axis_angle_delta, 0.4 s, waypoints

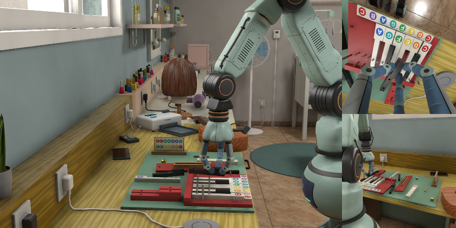R 341 176 94, 0 0 -100, 18 98 0, 18, tips 0 -18 146, 14 8 146, -14 8 146. Base. Camera 371 1483 521, 8 -98 -20, -100 -8 -1

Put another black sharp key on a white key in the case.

position: -1.4 2.1 -1.0; rotation: 0.04 0.01 1.00 10.2; gripper: 0.3; thumb: 0.0 0.5 -0.2; index: -0.2 -0.3 -0.1; middle: 0.2 -0.3 -0.1
base: 0.0 0.0 0.0
